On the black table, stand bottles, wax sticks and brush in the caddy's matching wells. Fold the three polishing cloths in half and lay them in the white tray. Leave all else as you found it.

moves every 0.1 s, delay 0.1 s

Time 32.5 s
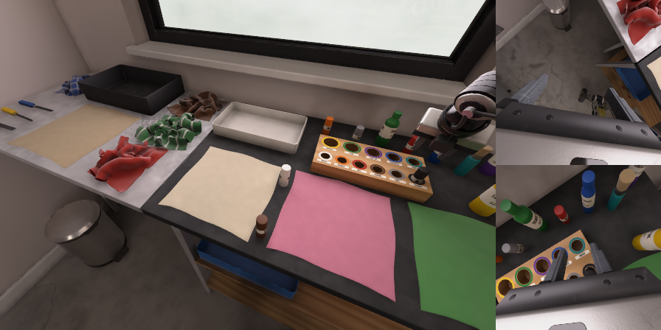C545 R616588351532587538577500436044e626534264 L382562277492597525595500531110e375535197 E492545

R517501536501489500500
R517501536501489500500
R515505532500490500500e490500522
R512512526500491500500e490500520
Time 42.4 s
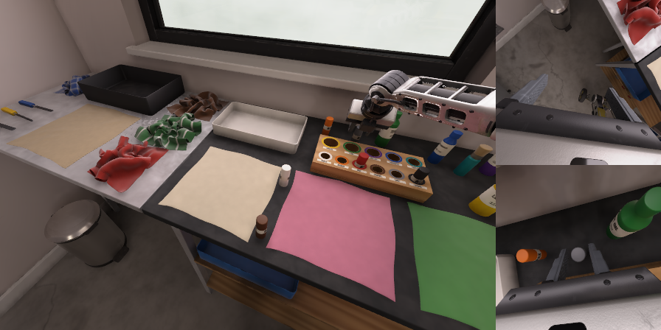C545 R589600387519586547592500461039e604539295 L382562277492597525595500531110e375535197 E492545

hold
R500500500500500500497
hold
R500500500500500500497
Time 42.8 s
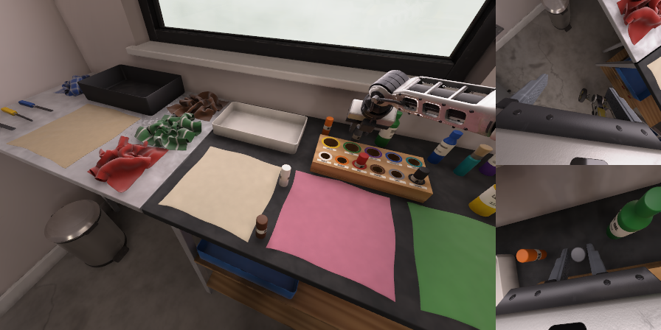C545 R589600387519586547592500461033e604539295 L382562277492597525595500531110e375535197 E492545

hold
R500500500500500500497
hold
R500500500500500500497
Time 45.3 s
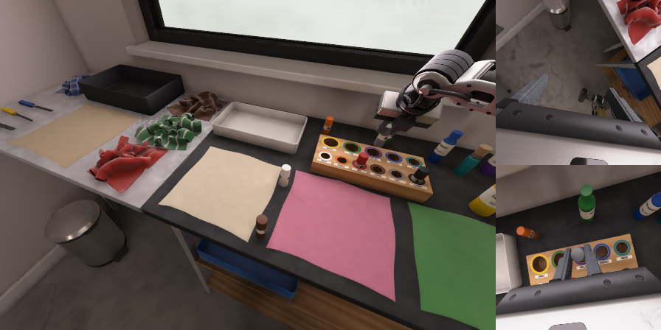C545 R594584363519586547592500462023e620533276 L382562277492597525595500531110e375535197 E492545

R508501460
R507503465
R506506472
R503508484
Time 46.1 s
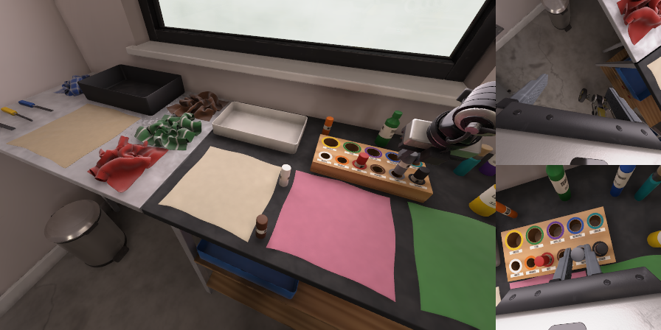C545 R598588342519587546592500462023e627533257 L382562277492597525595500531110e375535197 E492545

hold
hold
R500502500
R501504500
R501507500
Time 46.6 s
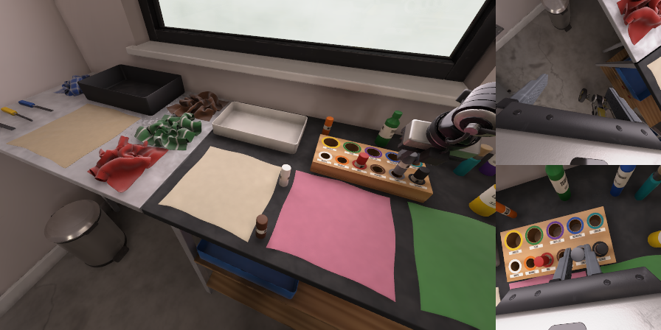C545 R598588342519587546592500462023e627533257 L382562277492597525595500531110e375535197 E492545

R500510500
R500512500
R500514500
R500514500
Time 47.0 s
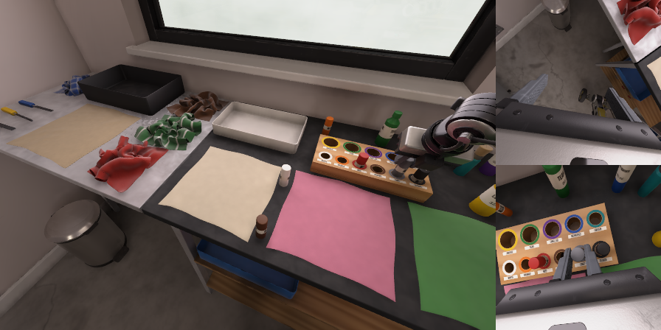C545 R599593342519587546592500461023e627534258 L382562277492597525595500531110e375535197 E492545

R500511500
R500508500
R500505500
hold
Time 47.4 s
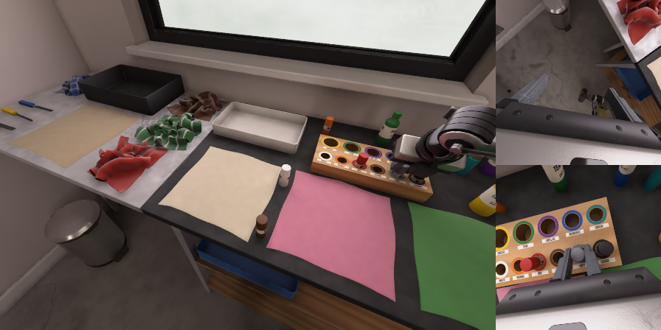C545 R599598342519587546592500462023e627534258 L382562277492597525595500531110e375535197 E492545

hold
R500500500500500500508
hold
hold
hold
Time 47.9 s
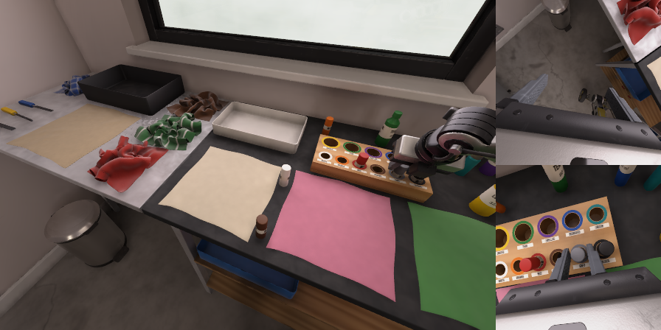C545 R599598342519587546592500462031e627534259 L382562277492597525595500531110e375535197 E492545

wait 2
R500496500500500500508
R500490500
R500480501
R498474504
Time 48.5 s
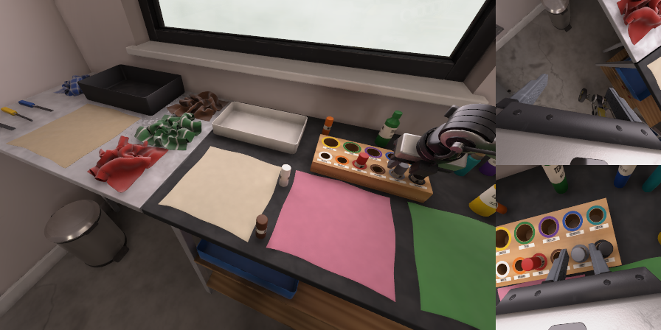C545 R599596342519587546592500462039e627534258 L382562277492597525595500531110e375535197 E492545

R491479516
R484489530500498500500
R481497538499497500500e486498538 Le499500500
R481500538500497500500e484497539
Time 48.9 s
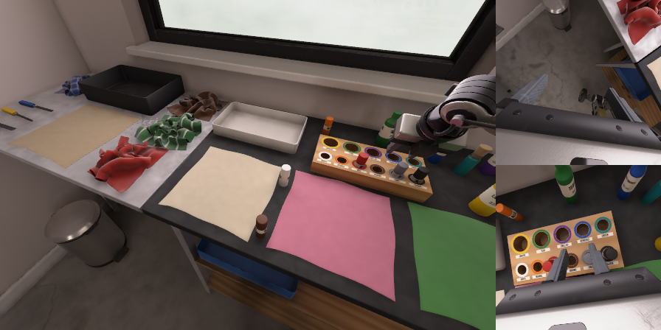C545 R595587349519587546593500463039e625534265 L382562277492597525595500531110e375535197 E492545

R481500538501497500500
R481502538500497500500
R481502538500498500500
R480502538500498500500
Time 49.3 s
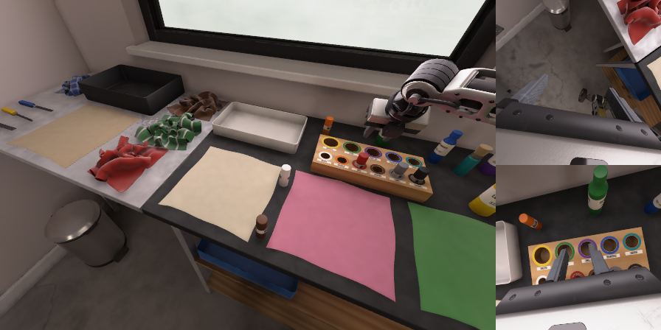C545 R587588366516587547594500467039e617533281 L382562277492597525595500531110e375535197 E492545

R480501538501497500500
R481501538501497500500
R481502538501497500500
R481502538500497500500
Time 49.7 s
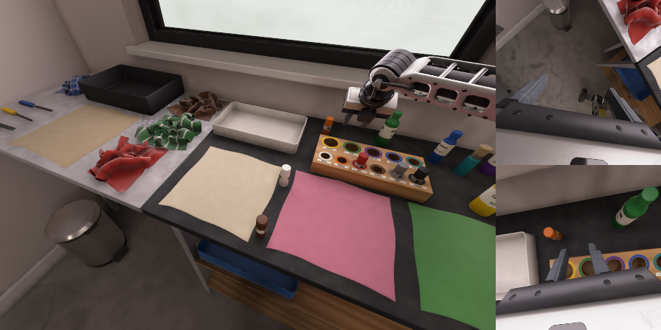C545 R578588383515587547595500470039e606535294 L382562277492597525595500531110e375535197 E492545

R482505537
R483510533501498499500
R489520521
R496526508501499500500
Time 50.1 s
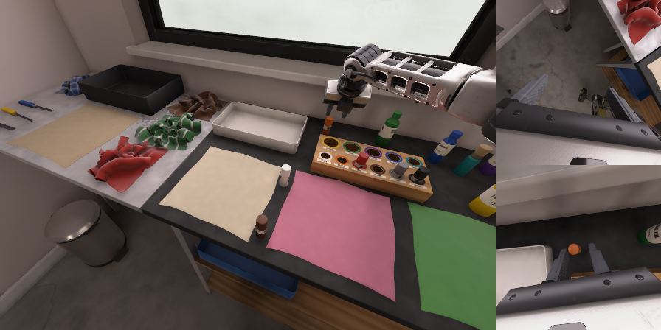C545 R570591398513587547596500474039e590537305 L382562277492597525595500531110e375535197 E492545

R501523502
R501514500
R500507500
hold
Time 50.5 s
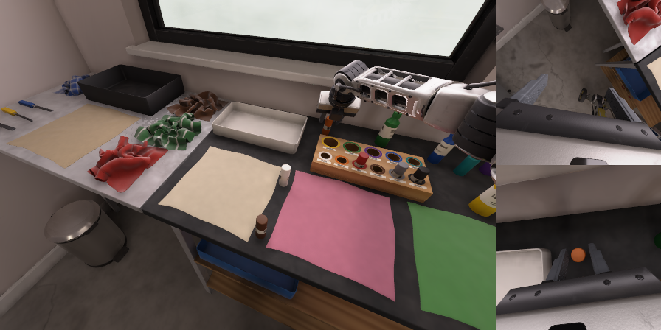C545 R569600400513587548597500475039e586541307 L382562277492597525595500531110e375535197 E492545

R501500500
hold
hold
hold
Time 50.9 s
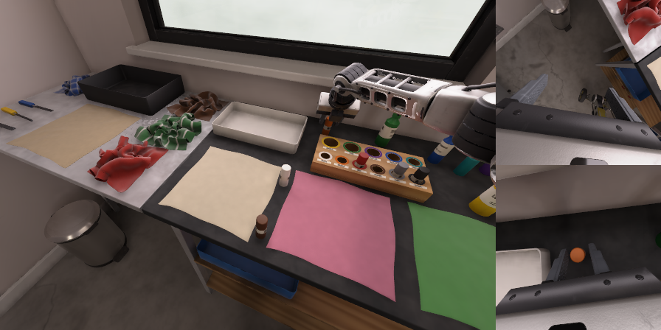C545 R569600400513587548597500475039e586541307 L382562277492597525595500531110e375535197 E492545

R500500500500500500497
hold
R500500500500500500497
hold
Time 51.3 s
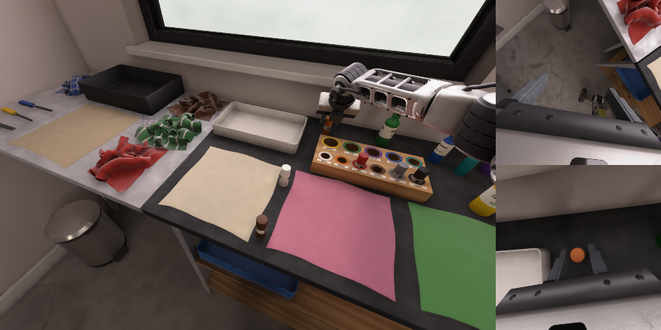C545 R569600400513587548597500475033e586541307 L382562277492597525595500531110e375535197 E492545

R500500500500500500497
hold
R500500500500500500497
hold
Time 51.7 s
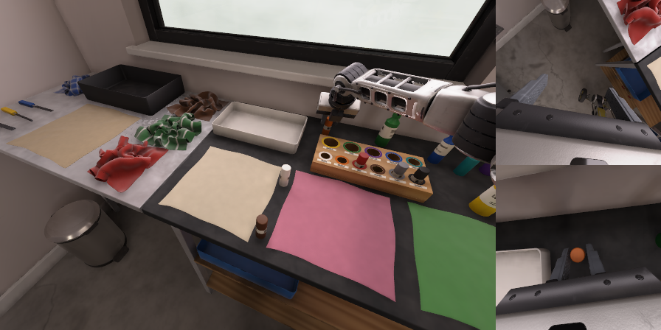C545 R569600400513587548597500475027e586541307 L382562277492597525595500531110e375535197 E492545

R500500500500500500497
hold
R500500500500500500497
hold
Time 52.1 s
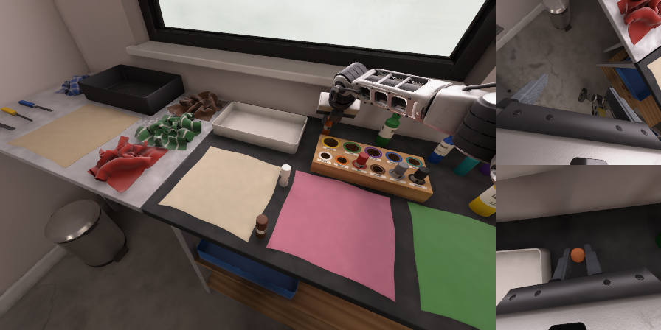C545 R569600400513587548597500475023e586541307 L382562277492597525595500531110e375535197 E492545

R500500500500500500497
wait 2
R500496500
R500490500e501491501
R500480500
R500473499
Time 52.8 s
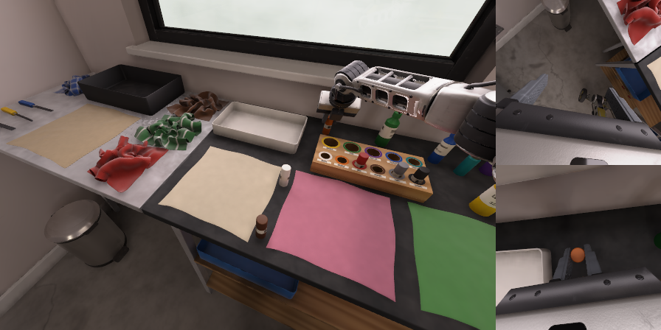C545 R569599400513587548597500475023e587540307 L382562277492597525595500531110e375535197 E492545

R500469494
R499470487
R499481475500501500500
R498494464499502500500
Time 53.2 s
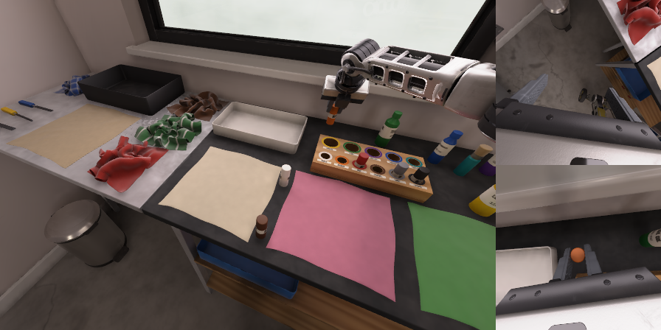C545 R569586398513586549597500475023e591534305 L382562277492597525595500531110e375535197 E492545

R498500460499502500500
R497501460500502500500
R497501459500502500500
R497501459499502500500
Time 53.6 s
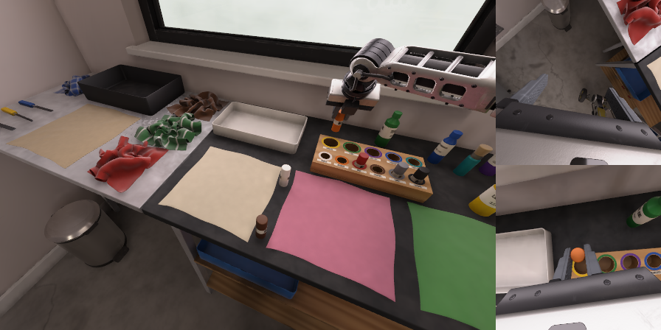C545 R568584381514586548596500472023e603532297 L382562277492597525595500531110e375535197 E492545

R498501460499502500500
R498501461499502500500
R498503464499502500500
R498506471
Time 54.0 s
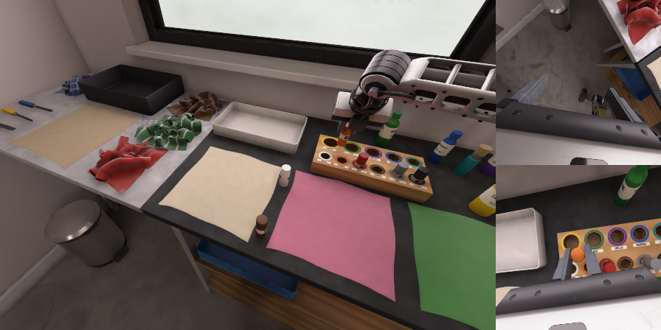C545 R567584364516586548595500469023e611533289 L382562277492597525595500531110e375535197 E492545

R499509483
R500510494
R500507500
hold
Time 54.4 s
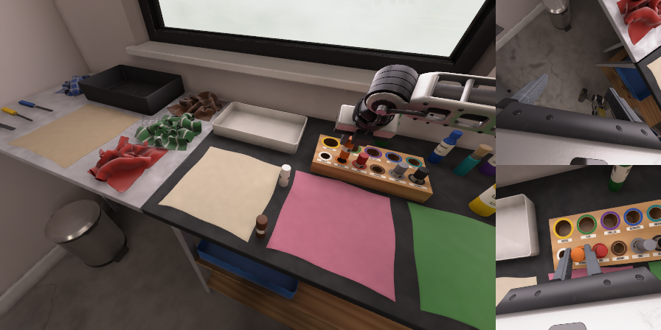C545 R567587356516587547595499468023e614534285 L382562277492597525595500531110e375535197 E492545

R499500500
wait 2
R500501500
R500503500501501501500
R500507500e500500500
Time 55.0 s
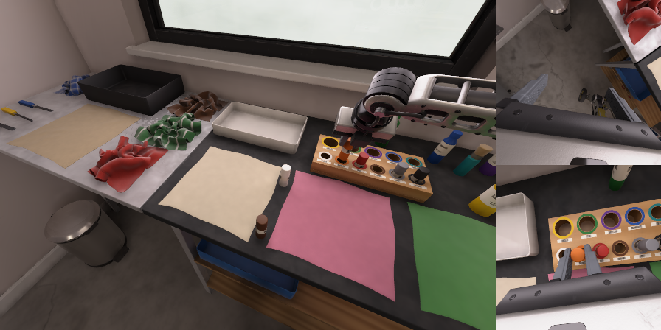C545 R566588356516587547595499468023e614534286 L382562277492597525595500531110e375535197 E492545

R500511500e501498500
R500513500e499501501
R500514500
R500513500
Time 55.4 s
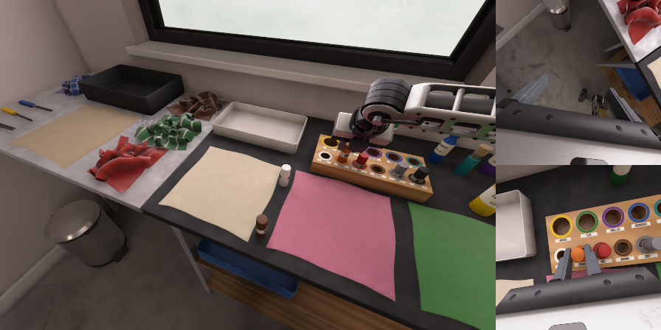C545 R566592356516587547595500467023e614534286 L382562277492597525595500531110e375535197 E492545

R500512500
R500508500
R500505500
hold
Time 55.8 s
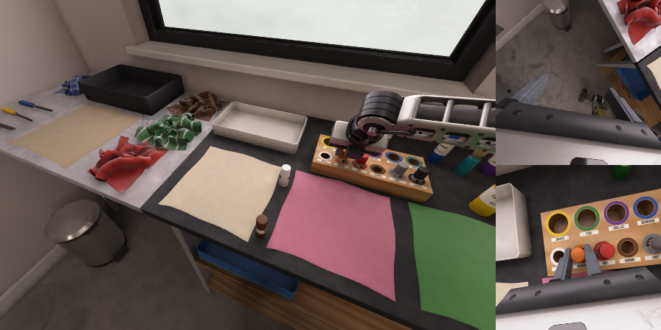C545 R567597356516587548595500467023e613536286 L382562277492597525595500531110e375535197 E492545

hold
hold
R500500500500500500508
hold
hold
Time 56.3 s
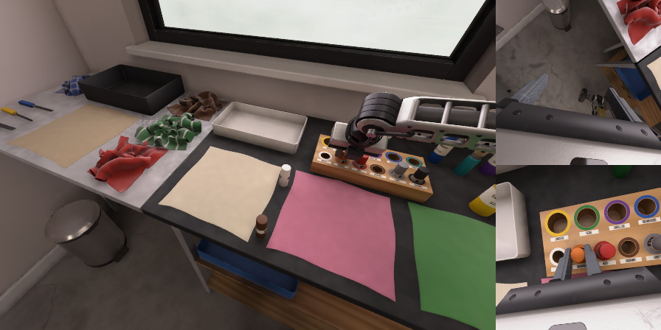C545 R567598356516587547595500467025e613536286 L382562277492597525595500531110e375535197 E492545

hold
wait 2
R500496500500499500509
R500490500
R499480500
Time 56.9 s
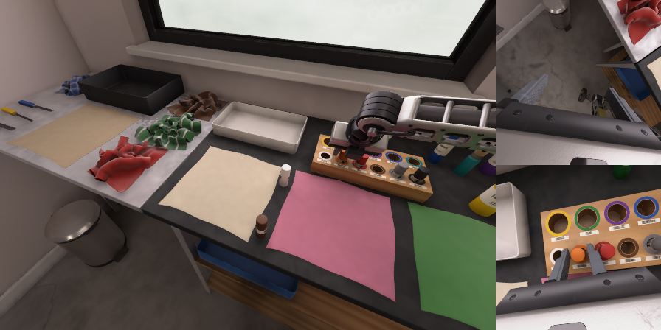C545 R566597356516587548595500468040e613536286 L382562277492597525595500531110e375535197 E492545

R496474499
R484479495498498500500
R470489490496496500500
R463497488495495501500
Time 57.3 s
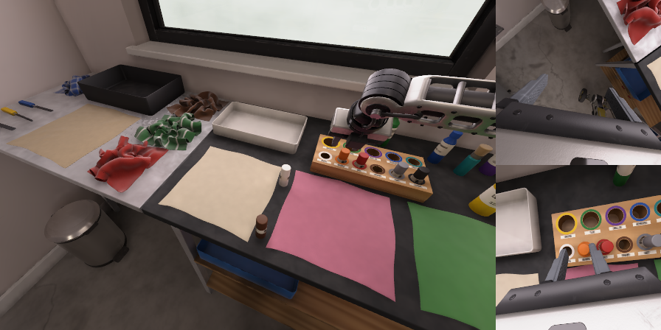C545 R562588354514587546595500470040e613533287 L382562277492597525595500531110e375535197 E492545

R461501487495495501500
R460502486495494501500e480498521
R459502486495494501500e480497520
R460502486495495501500e477499520
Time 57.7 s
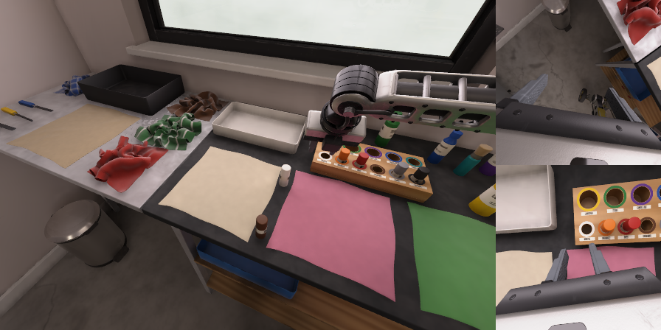C545 R545588348510591541598499478040e605533295 L382562277492597525595500531110e375536197 E492545

R460503487496495501500e476501519
R462507488496495501500e477502517
R467512489496496502500e478504514
R479520493497497501500
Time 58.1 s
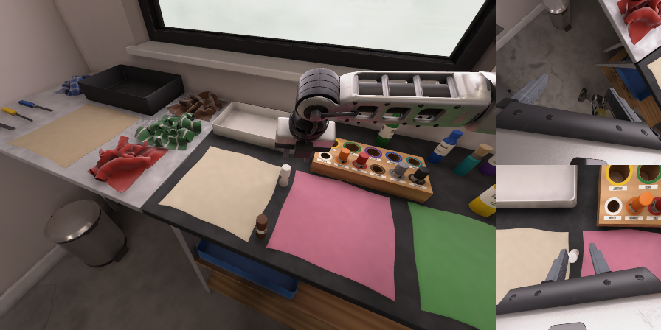C545 R528590343506593535599499486040e595533303 L382562277492597525595500531110e375535197 E492545

R492526497
R499522499
R500513500
R500506500
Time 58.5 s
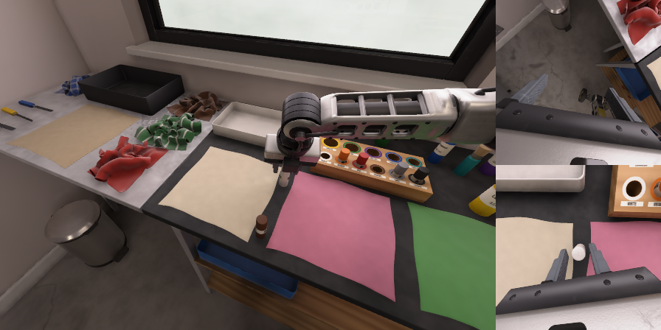C545 R524599341505594534599500487040e591537305 L382562277492597525595500531110e375535197 E492545

hold
hold
hold
R500500500500500500497
hold
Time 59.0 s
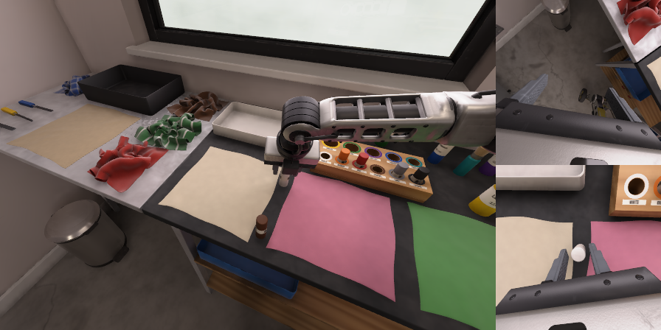C545 R524600341505594534599500487040e591538305 L382562277492597525595500531110e375535197 E492545

R500500500500500500497
hold
R500500500500500500497
hold
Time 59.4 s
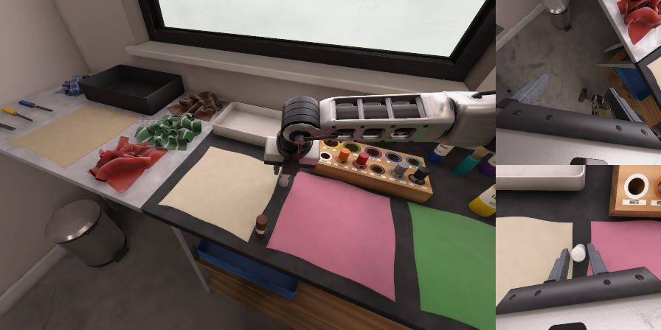C545 R524600341505594534599500487032e591538305 L382562277492597525595500531110e375535197 E492545

R500500500500500500497
hold
R500500500500500500497
hold
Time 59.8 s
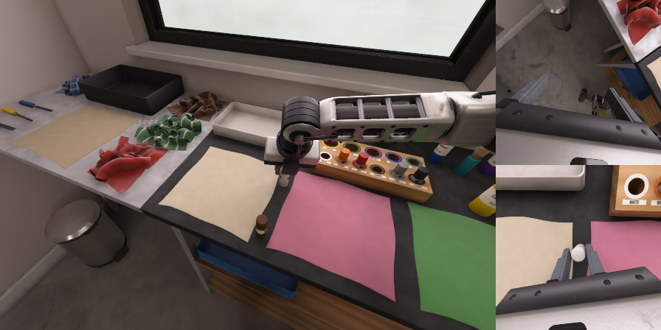C545 R524600341505594534599500487026e591538305 L382562277492597525595500531110e375535197 E492545

R500500500500500500497
hold
R500500500500500500497
hold
hold
R500500500500500500497
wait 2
R500496500
R500490500
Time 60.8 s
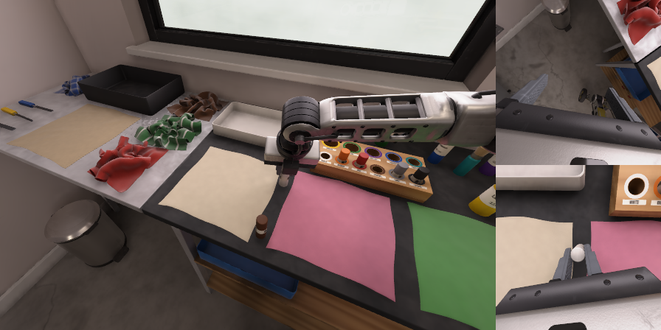C545 R524600341505594534599500487023e591538305 L382562277492597525595500531110e375535197 E492545

R500480501
R501473501
R506470503500501501500
R513471507
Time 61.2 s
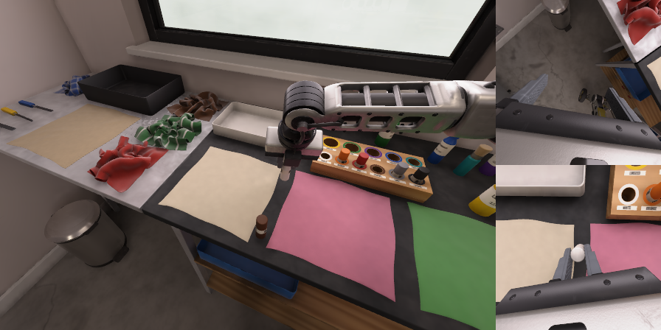C545 R524593342505594534599500487023e591535305 L382562277492597525595500531110e375535197 E492545

R523482513500503500500
R532494518500504499500
R536500520500504500500
R536501520500504500500e517499487
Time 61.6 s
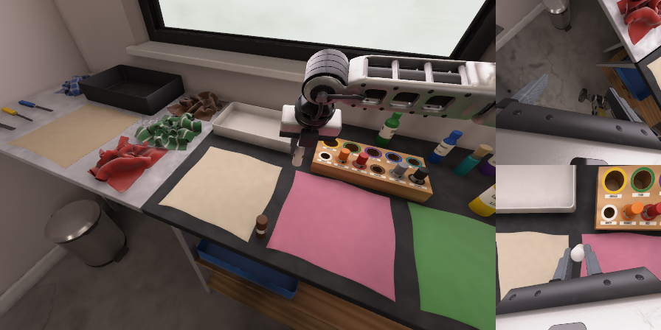C545 R534585347506594534599500484023e597532301 L382562277492597525595500531110e375535197 E492545

R535500520500505500500e515497488
R534500520500505500500
R531503517500504500500
R525505513500503500500
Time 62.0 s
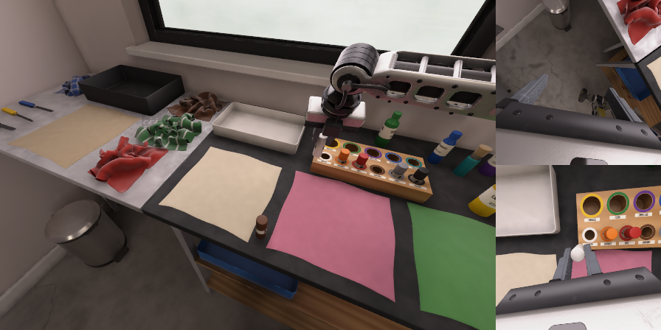C545 R549585356507594533597501477023e604532296 L382563277492597525595500531110e376535197 E492545

R514507508
R505508503
R501506500
hold
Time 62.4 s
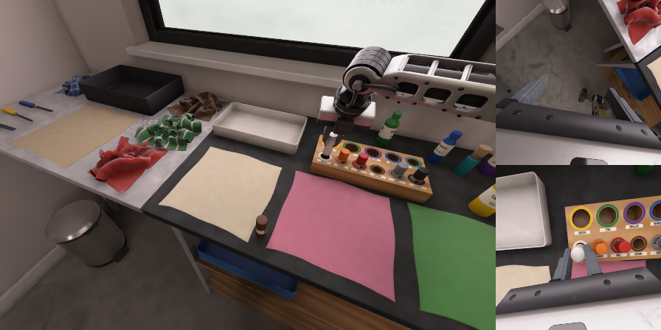C545 R556588359508594533597501474023e606533294 L382563277492597525595500531110e375535197 E492545

hold
hold
R499502500
R499504500500500499500
R499507500
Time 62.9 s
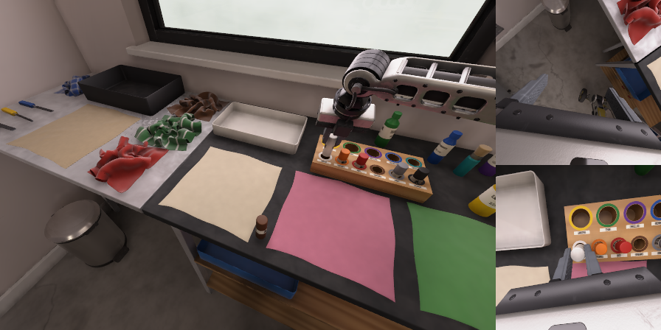C545 R556589359508594533597501474023e606533294 L382563277492597525595500531110e376535197 E492545

R500509500
R500512500
R500514500
R500513500
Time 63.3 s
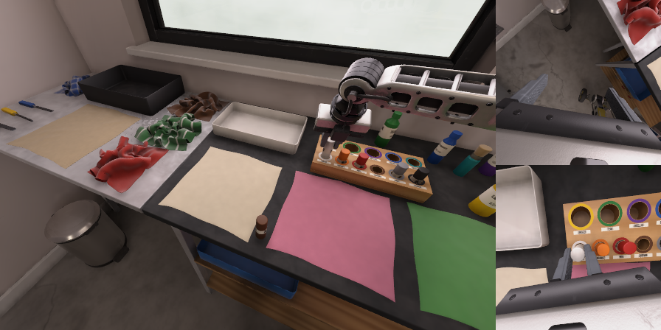C545 R556593359509594533597500474023e605535295 L382563277492597525595500531110e375535197 E492545

R500511500
R500508500500499500500
R500505500
hold
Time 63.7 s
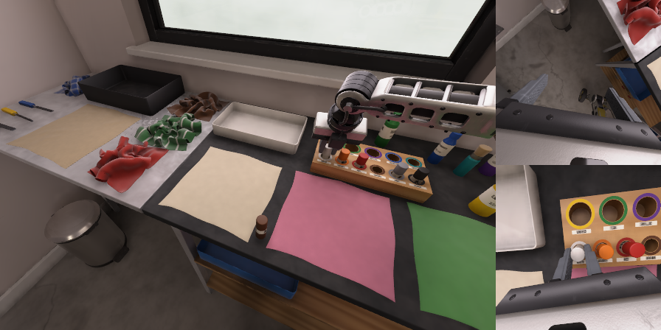C545 R556598359509594533597500475023e605537295 L382563277492597525595500531110e375535197 E492545

hold
hold
R500500500500500500508
hold
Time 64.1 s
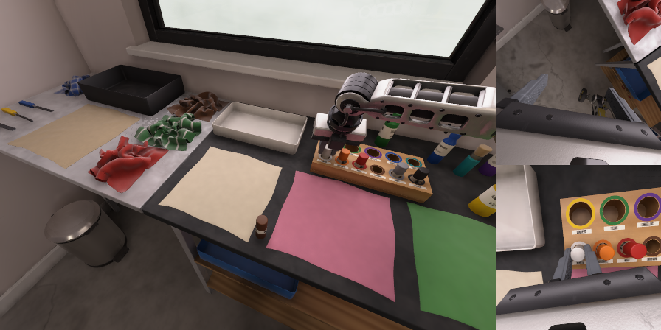C545 R556598359509594533597500475026e605537295 L382563277492597525595500531110e375535197 E492545

hold
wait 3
R500496500500500500509
R500490500
R499480499
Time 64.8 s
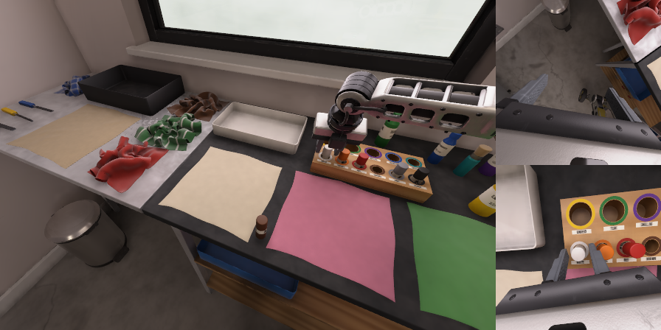C545 R556597359509594533597500475040e605537295 L382563277492597525595500531110e375535197 E492545

R497474496
R488479487499499500500
R479489477498498501500e499493502
R473497470497497501500e496495504
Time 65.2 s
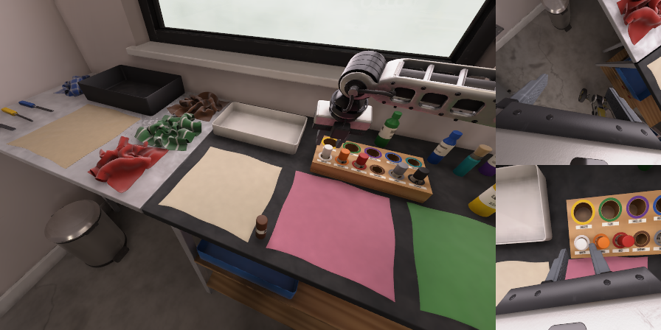C545 R552588355508594532597500476040e605534295 L382563277492597525595500531110e375535197 E492545

R472500468496496500500e494498506
R472502468496495500500e492501508
R471502468496496501500e491501509
R471502468496496501500e489500510
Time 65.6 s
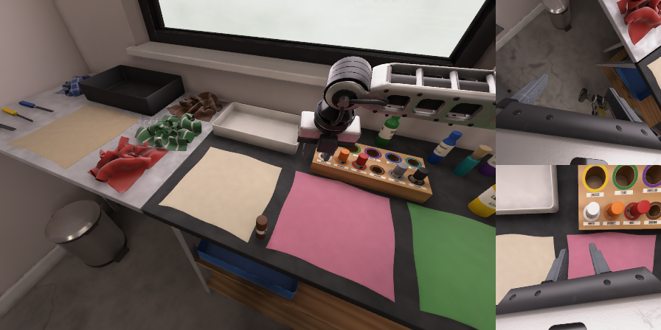C545 R540588342506596528598499482040e603533297 L382563277492597525595500531110e376535197 E492545

R471501468496496501500e487500511
R472502468496496500500e485501512
R472502468496496500500e482501513
R472502468496496501500e480501513
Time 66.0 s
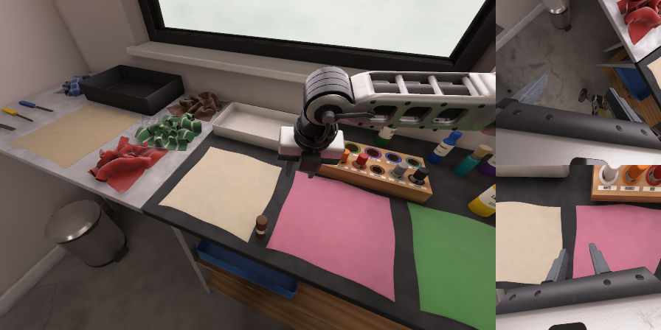C545 R528589328504597523599499488040e597533301 L382563277492597525595500531110e375535197 E492545

R471501468496496501500e478501514
R471501468496496501500e475501514
R472502468496496501500e474501513
R473506470497496501500
